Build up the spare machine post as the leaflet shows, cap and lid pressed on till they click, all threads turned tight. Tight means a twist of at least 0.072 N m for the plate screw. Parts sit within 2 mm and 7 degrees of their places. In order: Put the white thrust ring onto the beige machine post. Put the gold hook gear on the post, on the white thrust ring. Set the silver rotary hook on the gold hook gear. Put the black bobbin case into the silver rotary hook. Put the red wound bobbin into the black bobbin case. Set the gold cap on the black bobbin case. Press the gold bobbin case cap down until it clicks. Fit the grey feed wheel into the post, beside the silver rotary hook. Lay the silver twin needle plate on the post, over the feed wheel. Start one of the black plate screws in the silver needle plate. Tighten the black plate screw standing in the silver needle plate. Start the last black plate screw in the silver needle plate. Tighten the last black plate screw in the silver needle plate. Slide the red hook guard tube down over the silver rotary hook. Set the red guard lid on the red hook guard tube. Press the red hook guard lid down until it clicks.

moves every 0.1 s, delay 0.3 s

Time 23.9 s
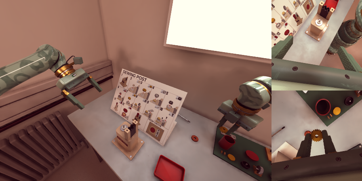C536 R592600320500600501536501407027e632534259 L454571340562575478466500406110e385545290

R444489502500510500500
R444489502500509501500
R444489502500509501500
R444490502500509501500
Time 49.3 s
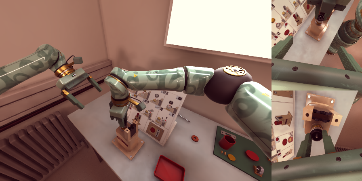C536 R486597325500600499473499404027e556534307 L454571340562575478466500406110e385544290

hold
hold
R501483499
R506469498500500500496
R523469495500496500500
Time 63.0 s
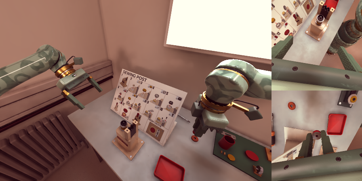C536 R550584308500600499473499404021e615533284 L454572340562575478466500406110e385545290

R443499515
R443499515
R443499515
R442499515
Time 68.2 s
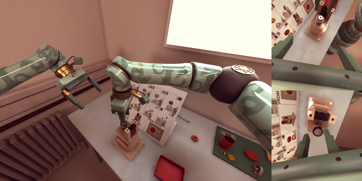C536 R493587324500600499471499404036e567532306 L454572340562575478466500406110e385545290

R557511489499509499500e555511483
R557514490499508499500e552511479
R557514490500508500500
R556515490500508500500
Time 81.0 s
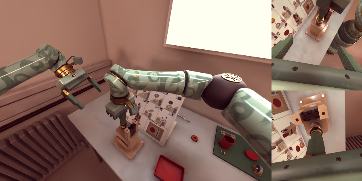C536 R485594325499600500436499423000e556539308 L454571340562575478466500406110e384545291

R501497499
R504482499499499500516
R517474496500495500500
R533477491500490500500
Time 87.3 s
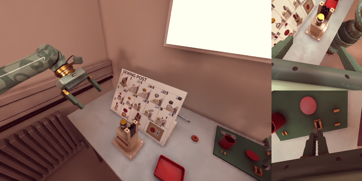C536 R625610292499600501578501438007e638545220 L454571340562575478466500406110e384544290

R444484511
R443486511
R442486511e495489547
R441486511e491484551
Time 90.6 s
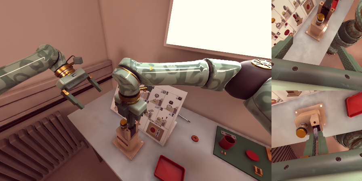C536 R495587317500600499577499436007e567530306 L454571340562575478466500406110e385544290

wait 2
R501500500
R501503499
R501507499
R500510499
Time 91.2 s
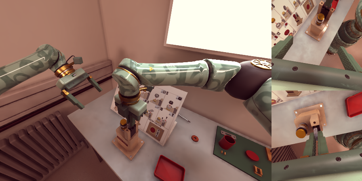C536 R495587317500600499577499436007e567530306 L454571340562575478466500406110e385544290

R500510500
R500508499
R500505499
hold
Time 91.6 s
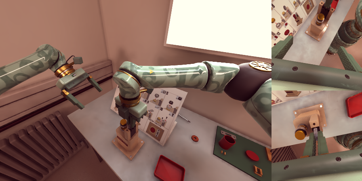C536 R495590317500600499576499436007e567532306 L454571340562575478466500406110e385544290

hold
R500500499
hold
hold
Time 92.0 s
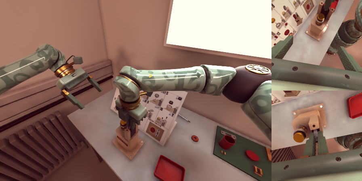C536 R495593317500600499577499436007e567533306 L454571340562575478466500406110e385544290

hold
hold
hold
hold
R500500499500500500510
R500500499500500500507
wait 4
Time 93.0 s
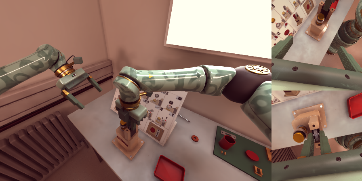C536 R495593317500600499577499436014e567533306 L454571340562575478466500406110e385544290

R505484500
R512471500500501501520
R528474502500507501500
R543488504500514500500
R553498504500516500500
R557504502500516499500e551506485
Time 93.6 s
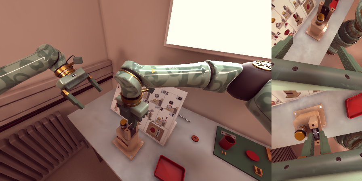C536 R498585317499600499576500435033e573528305 L454571340562575478466500406110e385544290

R556508498500517499500e550510482
R554512495500518500500
R554515493499518500500
R555517493499518499500
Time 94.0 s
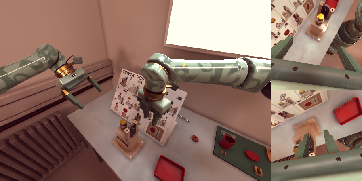C536 R520585319499600500559500419034e593530299 L454571340562575478466500406110e384544290

R556517493500517499500
R556516494500516499500
R556516497500516500500
R556515500500516500500
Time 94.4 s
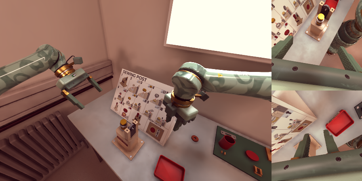C536 R542591316499600500536500407034e612535287 L454571340562575478466500406110e384544290

R556514504500517499500
R555513506499518499500
R555513510500518499500
R556512512500518499500
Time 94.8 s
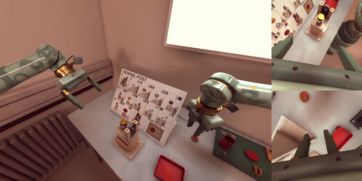C536 R565598316498600500514500401034e626539271 L454571340562575478466500406110e384544290

R555512514500518499500
R555512514500517499500
R555511515501517499500
R554511515501517499500
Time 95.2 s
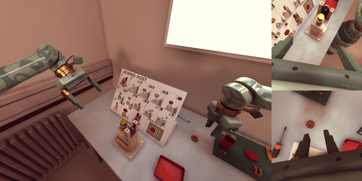C536 R586603320499600500491500400034e631541262 L454571340562575478466500406110e384544290

R553511515500517500500
R550512514500517500500
R541516512501514499500
R531522509501509499500
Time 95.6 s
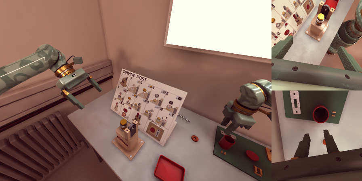C536 R611609327499600500463500407034e633544258 L454571340562575478466500406110e384544290

R519527506500505499500
R509529504
R502519502
R500507500
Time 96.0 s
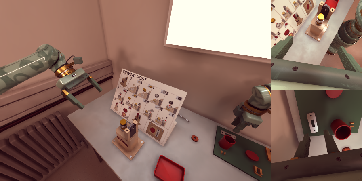C536 R627616331499600500447499415034e632547260 L454571340562575478466500406110e384544290

hold
hold
hold
hold
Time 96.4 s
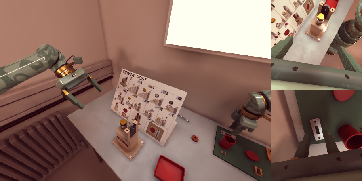C536 R629623332499600500447500416034e631549261 L454571340562575478466500406110e384544290

R499499500
R499499501
hold
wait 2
R499511499
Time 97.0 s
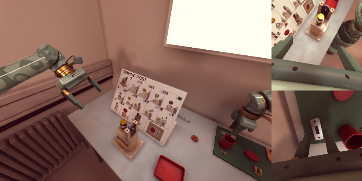C536 R628623332499600500447500415034e631549262 L454571340562575478466500406110e384544290

R498521498
R499524498
R500518499
R499509500
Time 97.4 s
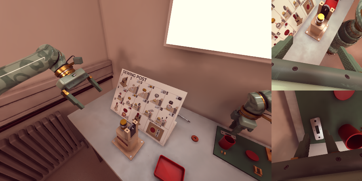C536 R628624332499600500447500415034e631549262 L454571340562575478466500406110e385544290

hold
hold
R500500499500499500466
hold
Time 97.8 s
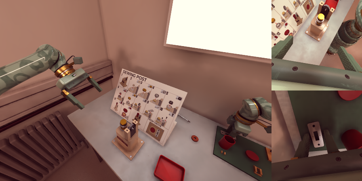C536 R628632332499600500447500415034e630552263 L454571340562575478466500406110e384544290

hold
hold
hold
hold
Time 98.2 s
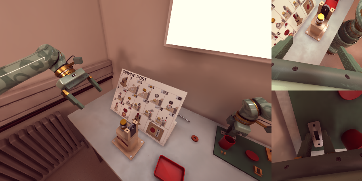C536 R628632332499600500447500415025e630552263 L454571340562575478466500406110e385544290

R500484499
R499468499
R492455498
R484453496
R475461494500494500500
R468473491500488501500
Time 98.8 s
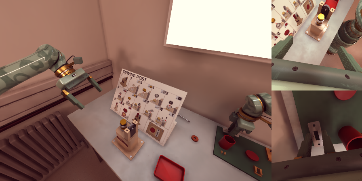C536 R627624331499600500447500415025e631550262 L454571340562575478466500406110e384544290

R459482489500484501500e502491496
R452486487500483501500
R448488486499483500500
R447488485499484500500
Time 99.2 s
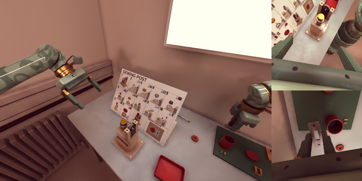C536 R614609328499600501460501408025e633544257 L454571340562575478466500406110e384544290

R446488485499484501500
R446488485500483501500
R446488486500483501500
R446488488500483501500
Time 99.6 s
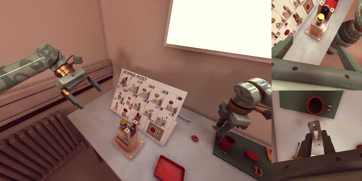C536 R593604322500600500482500402025e632542260 L454571340562575478466500406110e384544290

R446488490500482501500
R446487493500482500500
R446485496499483500500
R446484498499484501500
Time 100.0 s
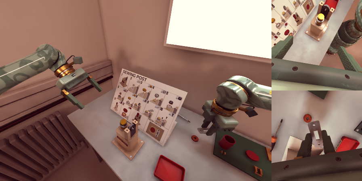C536 R571599317499600500507500400025e627540269 L454571340562575478466500406110e384544290

R446484500500484501500
R447484503500484501500
R447483506500484501500
R448483507500484501500
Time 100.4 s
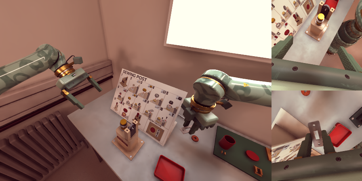C536 R549593316500600500531500405025e615536284 L454571340562575478466500406110e384544290

R448484506500483500500
R449486505501483500500
R448490502501484501500
R447493499501485501500
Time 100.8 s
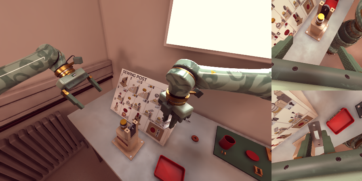C536 R527586318500600499552499415025e597531297 L454571340562575478466500406110e384544290

R447497496500485501500
R451500495500486500500
R464508496500490500500
R480514498501494501500
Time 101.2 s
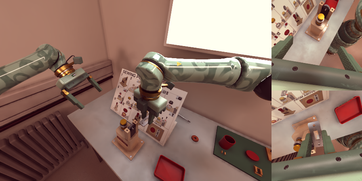C536 R505583318500600499570500429025e577528304 L454571340562575478466500406110e385544290

R492511499
hold
R500500499500500500500
hold
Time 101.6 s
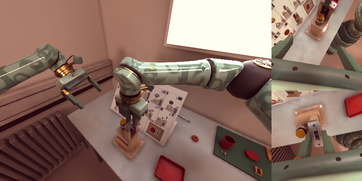C536 R495587317499600500577500436025e567530306 L454571340562575478466500406110e385544290

hold
R501501500
R500503499
R500503499
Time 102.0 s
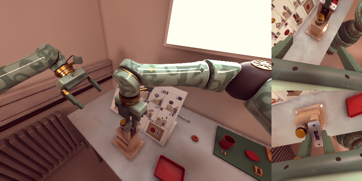C536 R495587317499600499577500437025e567530306 L454571340562575478466500406110e385544290

R500502499
hold
hold
hold
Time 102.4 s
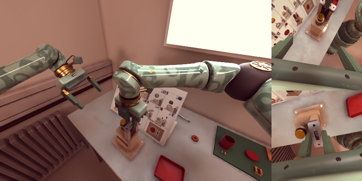C536 R495589317499600500577500436025e567531306 L454571340562575478466500406110e385544290

hold
R500502500
R500504500
R500505499
R500503499
hold
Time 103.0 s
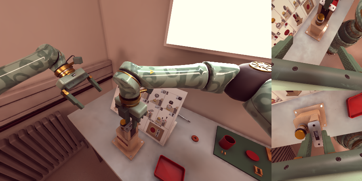C536 R495590317499600499577500436025e567531306 L454571340562575478466500406110e385544290

hold
R501500500500500500510
R501500500500500500507
hold
hold
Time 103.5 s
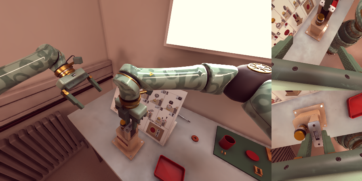C536 R495591317499600500577500436025e567532306 L454571340562575478466500406110e385544290

hold
hold
R507486498
R516475498500501500485
R533479496
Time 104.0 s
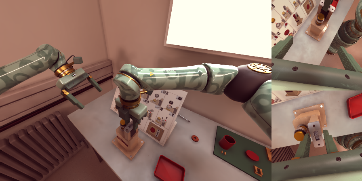C536 R495591317499600500577500436032e567532306 L454571340562575478466500406110e385544290

R548491495
R556500494
R557504494500501500500
R556507493
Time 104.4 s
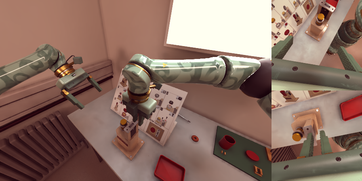C536 R507584316499600500577501436017e580527303 L454571340562575478466500406110e385544290

R556509493
R556510494499501499500
R557511494
R556511494500501499500
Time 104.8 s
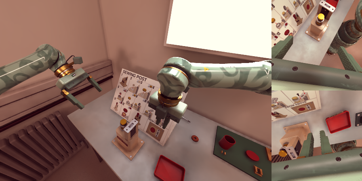C536 R530586314499600500576501435017e601529294 L454571340562575478466500406110e385544290

R556512494500501499500
R556512494
R557512494
R557511494500501499500
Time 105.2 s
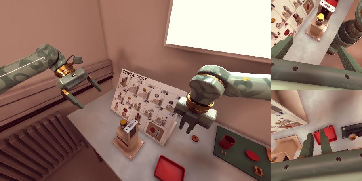C536 R553591311499600500575501434017e619531279 L454571340562575478466500406110e384544290

R556511493
R556511494500501499500
R556512494499501499500
R557512494
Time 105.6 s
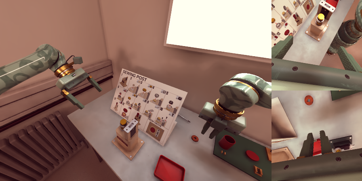C536 R576595309499600500574501433017e631536261 L454571340562575478466500406110e384544290

R557512493500501499500
R557511494500501499500
R556511494500501499500
R556512494
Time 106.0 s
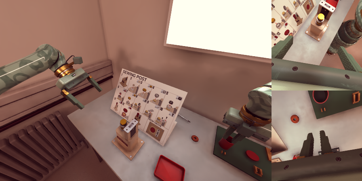C536 R599600307499600500573501432017e637540244 L454571340562575478466500406110e384544290

R557512494500501499500
R557511494
R557511494500501499500
R556512493
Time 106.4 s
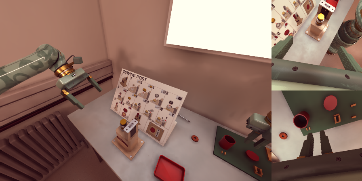C536 R622605305498600500573501431017e638543233 L454571340562575478466500406110e384544290

R554513494500501499500
R548519495
R538526496
R523530497
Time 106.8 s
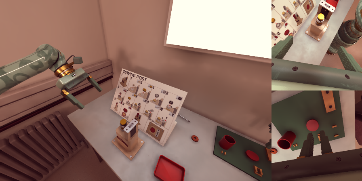C536 R645610302498600501572502430017e638544230 L454571340562575478466500406110e384544290

R512529498
R504519500500500499500
R501507500
hold
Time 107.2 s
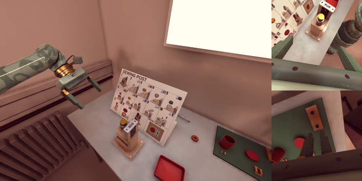C536 R655621301499600501571501430017e638545234 L454571340562575478466500406110e384544290

hold
hold
R501506501
R501511502
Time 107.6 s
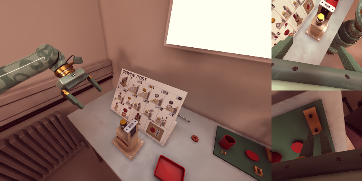C536 R656623301499600501571501430017e638545234 L454571340562575478466500406110e384544290

R501513501
R500510500
R500505499
hold
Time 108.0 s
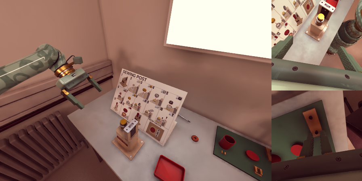C536 R656627302499600500571501430017e638545236 L454571340562575478466500406110e384544290

hold
R500500500500500500483
hold
hold
